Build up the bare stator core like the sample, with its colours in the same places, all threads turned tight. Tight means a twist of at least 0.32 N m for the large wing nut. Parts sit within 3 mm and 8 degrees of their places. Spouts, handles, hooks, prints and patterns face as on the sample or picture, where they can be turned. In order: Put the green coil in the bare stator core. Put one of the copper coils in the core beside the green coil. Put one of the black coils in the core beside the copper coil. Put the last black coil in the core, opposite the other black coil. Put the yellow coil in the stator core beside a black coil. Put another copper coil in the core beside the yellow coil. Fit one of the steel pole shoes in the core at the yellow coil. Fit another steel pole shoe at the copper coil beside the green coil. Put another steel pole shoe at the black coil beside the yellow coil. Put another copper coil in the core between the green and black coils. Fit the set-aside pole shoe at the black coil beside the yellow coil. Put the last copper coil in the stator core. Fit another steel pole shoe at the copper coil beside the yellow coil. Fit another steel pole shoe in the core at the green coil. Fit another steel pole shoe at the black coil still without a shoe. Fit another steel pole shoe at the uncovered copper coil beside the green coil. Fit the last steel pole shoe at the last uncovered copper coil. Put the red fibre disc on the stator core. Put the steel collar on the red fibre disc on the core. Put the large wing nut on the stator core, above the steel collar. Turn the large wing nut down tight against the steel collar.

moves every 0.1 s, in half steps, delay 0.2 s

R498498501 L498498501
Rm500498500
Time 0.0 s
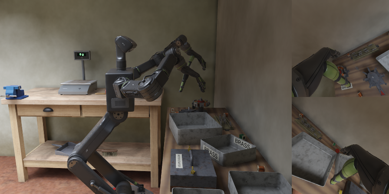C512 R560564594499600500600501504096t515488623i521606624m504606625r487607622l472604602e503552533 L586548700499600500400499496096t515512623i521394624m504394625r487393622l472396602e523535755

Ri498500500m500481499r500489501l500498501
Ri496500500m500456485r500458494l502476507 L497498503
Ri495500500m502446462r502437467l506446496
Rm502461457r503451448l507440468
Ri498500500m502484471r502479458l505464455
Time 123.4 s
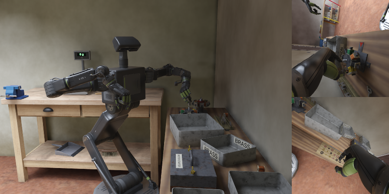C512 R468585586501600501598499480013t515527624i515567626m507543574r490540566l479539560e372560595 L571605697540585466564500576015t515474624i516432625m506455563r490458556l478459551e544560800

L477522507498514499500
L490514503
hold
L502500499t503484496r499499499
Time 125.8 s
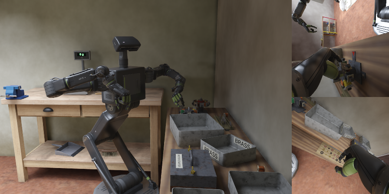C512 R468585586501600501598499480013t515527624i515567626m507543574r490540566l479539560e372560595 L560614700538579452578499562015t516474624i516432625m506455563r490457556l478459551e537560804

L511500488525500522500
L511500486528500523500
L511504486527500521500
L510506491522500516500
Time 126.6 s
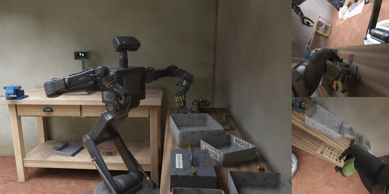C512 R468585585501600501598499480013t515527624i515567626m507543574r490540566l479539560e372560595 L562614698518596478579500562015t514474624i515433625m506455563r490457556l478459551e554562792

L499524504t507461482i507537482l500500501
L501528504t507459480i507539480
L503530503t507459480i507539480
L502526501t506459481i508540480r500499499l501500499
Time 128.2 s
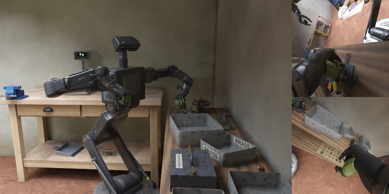C512 R468585586502600501598499480013t515527624i515567626m507543574r490540566l479539560e372560595 L562620698518596477578500562013t513472623i515432625m506455562r490457556l478459551e554562792

L502516499t507462483i508539482
L502510499t505471489i505530488
L502506499t502490498i502511498
L500504500t500501500i499499500
Lt500505500i495489501
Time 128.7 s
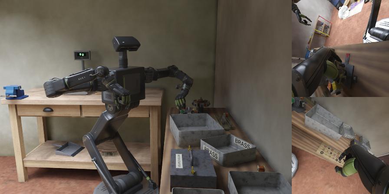C512 R468585586502600501598499480013t515527624i515567626m507543574r490540566l479539560e372560595 L562620698518596477578500562014t513472623i517432625m506455562r490457556l478459551e554562792

L499498496t500505500i497488501
L500492494503500503500
L502486493506500507500i498492501
L503476497514500511500t501503500i499498500m500501502r500501502l500501501
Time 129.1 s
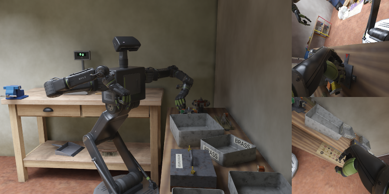C512 R468585586501600501598499480013t515527624i515567626m507543574r490540566l479539560e372560595 L562621699518596478579500562014t513474623i517436624m506455562r490457556l478459551e554562792

L502468499519498515500t503494501i500504500m500502512r500503510l501502509
L501464498520498519500t502489501i500511500
L501466498520498517500
L501474496517500514500t501495498i501504499
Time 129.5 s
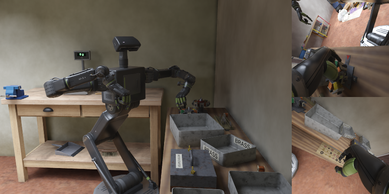C512 R468585585501600501598499480013t515527624i515567626m507543574r490540566l479539560e372560595 L562616698510599488578500562020t514477624i515428625m506456567r490458559l478460554e558563788

L499480498511500509500t502482494i503517495m500500498r500500498l500500498
Lt502483494i503516495m500500497r500500497
Lt501486496m500500497r500500497l500500497
L500500500t499508504i498493504m500500502r500500502l500500502
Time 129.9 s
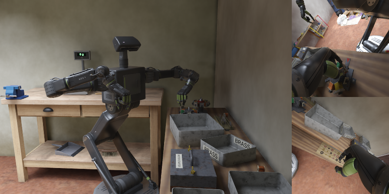C512 R469585585501600501598499480013t515527624i515567626m507543574r490540566l479539560e372560595 L562610698500600500578500563003t516466623i516438624m506457574r490460565l479461559e563564782

Lt499508504i498494504
Li498495502
Li500500501
Li500501500
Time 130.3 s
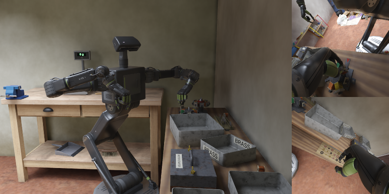C512 R468585586501600501598499480013t515527624i515567626m507543574r490540566l479539560e372560595 L562610698500600500578500563000t515463624i516440625m507457573r490460565l478461559e563564782

hold
L502502499
L504508499
L506512498
L504514499
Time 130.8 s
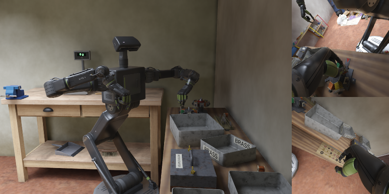C512 R468585586501600501598499480013t515527624i515567626m507543574r490540566l479539560e372560595 L562610698500600500578500563002t515466624i516441626m507457574r490460566l478461560e563564782

L502522501
L503530503t499500500i500499500
L505536503
L505538503
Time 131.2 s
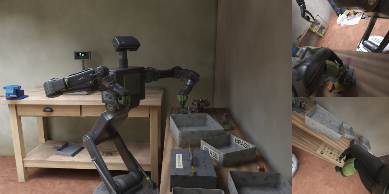C512 R468585586502600501598499480013t515527624i515567626m507543574r490540566l479539560e372560595 L562611698500600499578500563002t515467624i516442625m507457574r490460566l478461560e563564782

Li499496502
Li498493503
L504524501i498490503
Li498489503
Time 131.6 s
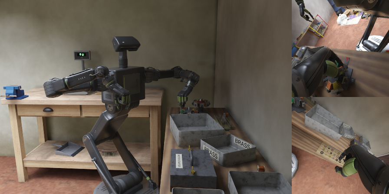C512 R468585586502600501598499480013t515527624i515567626m507543574r490540566l479539560e372560595 L562613698500600499578500563000t515465624i517447623m507457574r490460566l478461560e563564782

Li498487503
Li498487504
L502522501i497485504
L502526499t499502501i497484504
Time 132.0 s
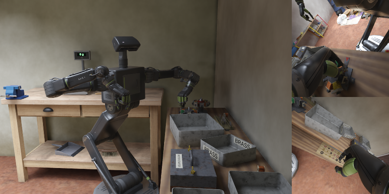C512 R468585586502600501598499480013t515527624i515567626m507543574r490540566l479539560e372560595 L563614698500600500578500563000t515464624i517446623m507457574r490460566l478461560e563564782

L501530498t499503501i497484503
Lt499504501i497483503
Lt499505501i497483503
L501526498t499506502i497482504
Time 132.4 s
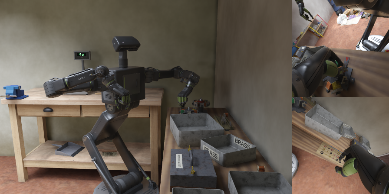C512 R468585586502600501598499480013t515527624i515567626m507543574r490540566l479539560e372560595 L562614698500600500578500563000t515463624i516445624m507457574r490460566l478461560e563564782

hold
Lt499507502i497481503
Li497480503
L502522499t499508502i497480503
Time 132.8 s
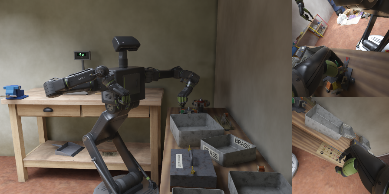C512 R468585586502600501598499480013t515527624i515567626m507543574r490540566l479539560e372560595 L562614698500600500578500563000t515463624i516444625m507457574r490460566l478461560e564564782

L502514501i497481503
L501508502t498509502i497481503
L501502502
L501488502i501507499
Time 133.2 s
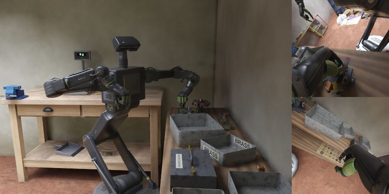C512 R468585586501600501598499480013t515527624i515567626m507543574r490540566l479539560e372560595 L562614698500600500578500563002t515464624i515439626m507457574r490460566l478461560e564564782

L504474499500498500500t500499500i502515498
L523464485498490499500t501495499i502514498
L547462467494482495500t501499499i500503499
L567470453494478493500t501512499i500487499
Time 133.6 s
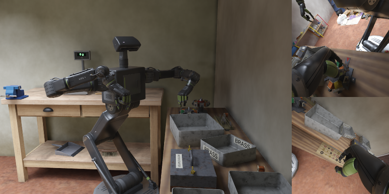C512 R468585585501600501598499480013t515527624i515567626m507543574r490540566l479539560e372560595 L563612698500600500578500563011t514471626i515433627m507457574r490460566l478461560e563564782

L579480445494474493500
L585490441494472493500
L585496441496474493500e527500452
L583500442496474493500e527494450
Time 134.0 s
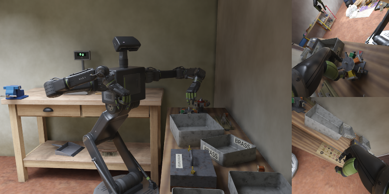C512 R468585585501600501598499480013t515527624i515567626m507543574r490540566l479539560e372560595 L579605687504600496564500577023t515479625i515427625m507457574r490460566l478461560e568564775

L585502441495474491500
L585506441495474491500
L583510442495474491500
L583516444495474491500
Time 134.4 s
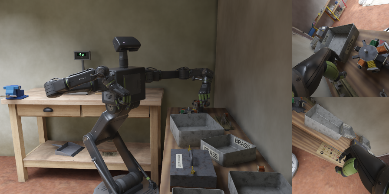C512 R469585585501600501598499480013t515527624i515567626m507543574r490540566l479539560e372561595 L595606675509599495550500587025t515481624i515425625m507457574r490460566l478461560e574564764

L583518444497474490500
L583524444497474490500
L581528442497474490500e510502428
L574538448499476490500
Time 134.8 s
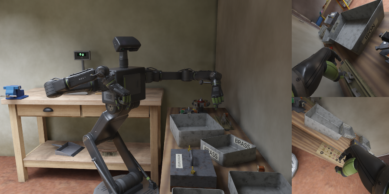C512 R469585585501600501598499480013t515527624i515567626m507543574r490540566l479539560e372561595 L616609660517598495530500595025t515481624i515425625m507457574r490460566l478461560e578566750

L566546455499478490500
L541548471500484492500
L521536487500490494500
L506520498499496496500
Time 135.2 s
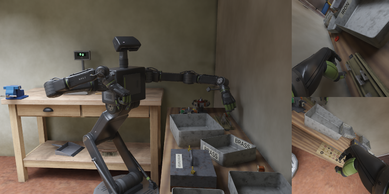C512 R469585585501600501598499480013t515527624i515567626m507543574r490540566l479539560e372560595 L631619649523597498513499599025t515481624i515425625m507457574r490460566l478461560e579568733

L501506502
hold
hold
hold
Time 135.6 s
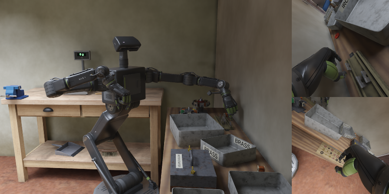C512 R469585585501600501598499480013t515527624i515567626m507543574r490540566l479539560e372560595 L633623648525597498510500599025t515481624i515425625m507457574r490460566l478461560e579571731

hold
hold
L497496505
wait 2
L498498501
hold
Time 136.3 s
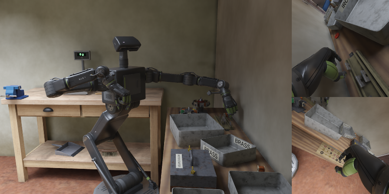C512 R469585585501600501598499480013t515527624i515567626m507543574r490540566l479539560e372560595 L633623649525597498510500599025t515481624i515425625m507457574r490460566l478461560e579571731

L498504501
L500512500501498502500
L501522498
L501528498
L501528502502500499500
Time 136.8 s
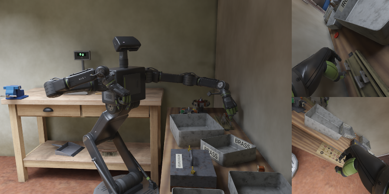C512 R469585585501600501598499480013t515527624i515567626m507543574r490540566l479539560e372560595 L633625648524597498510499600025t515481624i515425625m507457574r490460566l478461560e579571731

L499522502
L499514502
hold
hold
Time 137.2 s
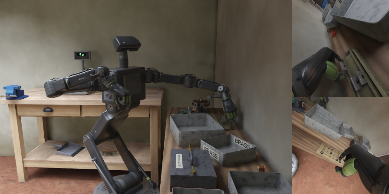C512 R469585585501600501598499480013t515527624i515567626m507543574r490540566l479539560e372560595 L633630648524597499510498600025t515481624i515425625m507457574r490460566l478461560e578574729

Lt500494500i500505500
hold
Lt500494500i500505500
Lt500495500i500505500
Lt500496500i500505500
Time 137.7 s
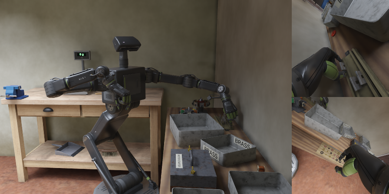C512 R469585585501600501598499480013t515527624i515567626m507543574r490540566l479539560e372560595 L633631648524597499510498600019t515477624i515429625m507457574r490460566l478461560e578574729

Lt500498499i500503499
Lt501492498i501508498m500500498r500500498l501500498
Lt501485496i502514496m500500497r500500497
Lt501484496i502515496m500500497r500500497l501500497
Lt501484496i502515496m500500497r500500497
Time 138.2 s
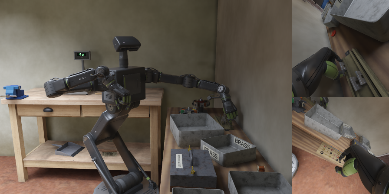C512 R469585585501600501598499480013t515527624i515567626m507543574r490540566l479539560e372560595 L633631648524597499510498600016t515475624i515431625m507457574r490460565l479461559e578574729

Lm500500497r500500497l500500498
Lm500500497r500500497l500500498
Lm500500497r500500497l500500498
L498496501
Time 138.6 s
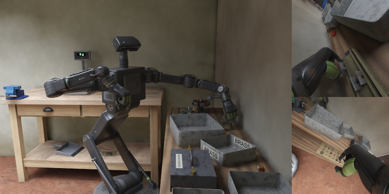C512 R469585585501600501598499480013t515527624i515567626m507543574r490540566l479539560e372560595 L633631648524597499510498600014t515473624i515432625m507457569r490460561l479461556e578574729

L498486501m500500497r500499497l500499498
L499472502
L496454507500504500500
L487440512499512498500m500499498r500499499l500499498
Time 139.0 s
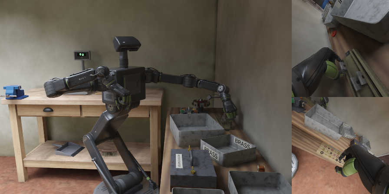C512 R469585585501600501598499480013t515527624i515567626m507543574r490540566l479539560e372560595 L633629648524597499510498600014t515473624i515432625m507457565r490459558l478460553e578574729

L474438525498522494500e504472541
L461444537498530492500
L453456545498534492500m500499499r500499499
L452466548496536493500
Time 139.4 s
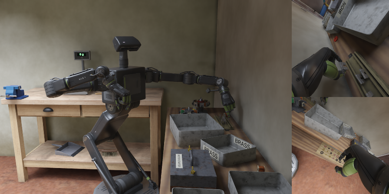C512 R469585585501600501598499480013t515527624i515567626m507543574r490540566l479539560e372560595 L631619651526596496519499598015t515473624i515432625m507456563r490458557l478459551e579569734

L452472550496536493500
L450478550496536495500
L450480548496536495500
L450482548496536495500
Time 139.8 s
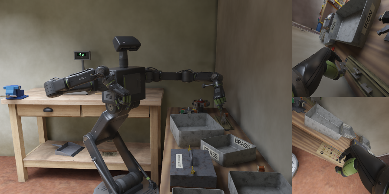C512 R469585585501600501598499480013t515527624i515567626m507543574r490540566l479539560e372560595 L619610662530594485546499589015t515473624i515432625m507455562r490458556l478459551e578568749

L448486551496536493500e483496553
L451488552494536493500e482492551
L450490550494536495500
L450492550495536497500
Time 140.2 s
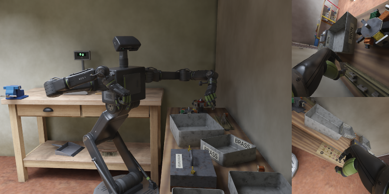C512 R469585585501600501598499480013t515527624i515567626m507543574r490540566l479539560e372560595 L609607672529592474569499573015t515473624i515432625m507455562r490458556l478459551e575567761

L450492550493536496500
L452494550493536496500
L452498548493536498500
L454498547493536498500
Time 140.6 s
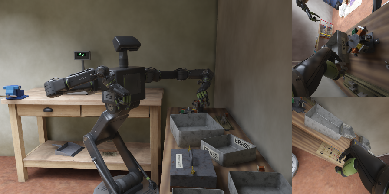C512 R469585585501600501598499480013t515527624i515567626m507543574r490540566l479539560e372560595 L598605683524589462586499552015t515473624i515432625m507455562r490458556l478459551e570567771

L454500547493536498500
L454502547491536498500
L454506547492534500500
L455510545494534500500
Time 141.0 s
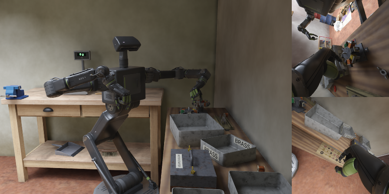C512 R469585585501600501598499480013t515527624i515567626m507543574r490540566l479539560e372560595 L587605693514586451596500526015t515473624i515432625m507455562r490458556l478459551e565566779

L458514542494534500500
L463520538492534500500
L475522526494526502500
L486520515496516501500
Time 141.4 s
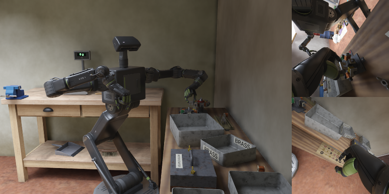C512 R468585586501600501598499480013t515527624i515567626m507543574r490540566l479539560e372560595 L577607702500583444600500501015t515473624i515432625m507455562r490458556l478459551e560564785

L493512506498508501500
L498504501
hold
hold
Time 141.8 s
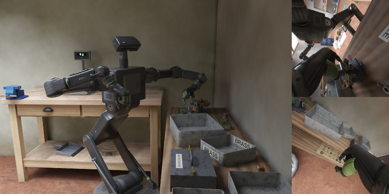C512 R469585586501600501598499480013t515527624i515567626m507543574r490540566l479539560e372560595 L574611705493581442599501490015t515473624i515432625m507455562r490458556l478459551e559564787

hold
hold
hold
L501500498
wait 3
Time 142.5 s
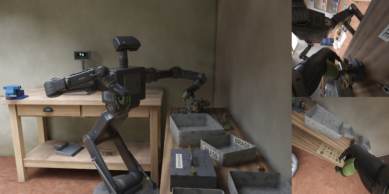C512 R468585586501600501598499480013t515527624i515567626m507543574r490540566l479539560e372560595 L574611705493581442599501490015t515473624i515432625m507455562r490458556l478459551e559564786

L499502498
L501508496
L501510498500498500500
L499510498
L500506500
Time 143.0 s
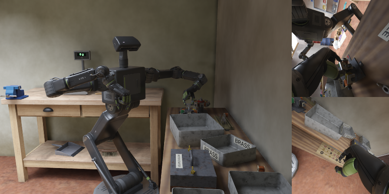C512 R468585586501600501598499480013t515527624i515567626m507543574r490540566l479539560e372560595 L574612704493581442600501490015t515473624i515432625m507455562r490458556l478459551e560565786

L500504500t503485496r499499500
L501504502
L499504502502500499500
L499500498512500498500
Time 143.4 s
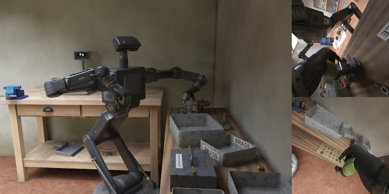C512 R468585586501600501598499480013t515527624i515567626m507543574r490540566l479539560e372560595 L575614704494581442600501491015t515473624i515432625m507455562r490457556l478459551e560565786

L499498490522500498500
L498498486530500497500
L497500484534500496500
L497504484535500498500t500485496e532506455
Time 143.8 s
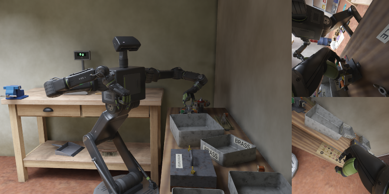C512 R468585586501600501598499480013t515527624i515567626m507543574r490540566l479539560e372560595 L575614704495587451600501491015t517473624i515432625m507455562r490457556l478459551e562566784

L498506486533500498500
L500506492520500498500
hold
L501508502502500499500
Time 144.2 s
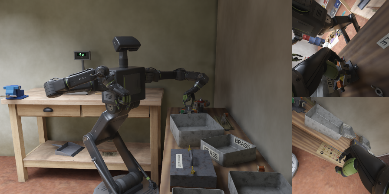C512 R468585585501600501598499480013t515527624i515567626m507543574r490540566l479539560e372560595 L574615701497596473600500491015t515473624i515432625m507455562r490457556l478459551e568567775

hold
Lt503482495i502518495m500500501
L500512500t504474491i504526491
L500514500t503480494i503520494
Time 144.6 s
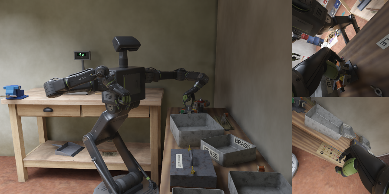C512 R468585585501600501598499480013t515527624i515567626m507543574r490540566l479539560e372560595 L574615701498597475600500491015t514473624i515432625m507455562r490457556l478459551e569568774

L500508500t501493499i501507499m500500499
L501500502t500502500i500499500m500500499
Lt501504500i501497500
Lt501504500i501496500
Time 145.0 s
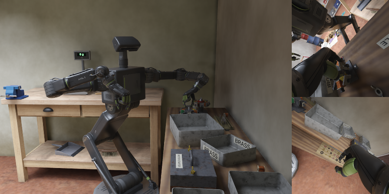C512 R468585585501600501598499480013t515527624i515567626m507543574r490540566l479539560e372560595 L574615701498597475600500491015t513473624i515431625m507455563r490457556l478459551e569568773

L500498500502500501500
L499492498508500500500t500503500i500499500m500500501r500501501l500500501
L499484496516500499500m500501505r500502503l500501503
L500480494522502498500t501494500i500505500m500502512r500503510l501502509
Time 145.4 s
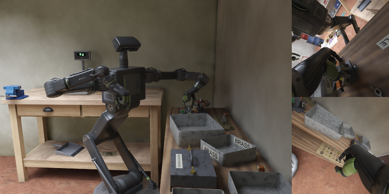C512 R469585586501600501598499480013t515527624i515567626m507543574r490540566l479539560e372560595 L574615701497597477600501491022t514477624i515427625m507455562r490457556l478459551e569568773

L500480494524502497500t501488500i500511500
L501480496524500497500i500508500
L499484498518500499500t500497499i500504499l500500501
L499490498513500500500t501499499i501503499m500500498r500499498l500500498
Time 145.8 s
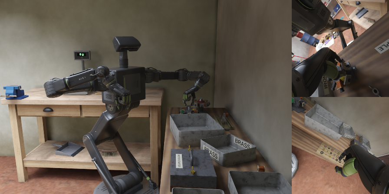C512 R469585585501600501598499480013t515527624i515567626m507543574r490540566l479539560e372560595 L574611701499600493599500490013t515472624i515432626m507457574r490460566l479461559e572568767

Lt501494498i501508498
L498498501t501492498i501509498m500500497r500500497l501500497
Lt499500501i499501501m499500502r500500502l501500501
Lt499502502i499498502
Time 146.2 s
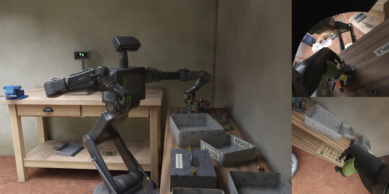C512 R469585585501600501598499480013t515527624i515567626m507543574r490540566l479539560e372560595 L575609700499600501600501490002t516466623i516440624m507457572r490459564l478461558e574567762

Lt500500501i500501500m500500502r500500502l500500502
Lt501485495i502515494m500500498r500500498l500500499
Lt500496499i500505499m500499500r501500500l500500501
Lt500492497i501507498m500500498r500500498l500500498
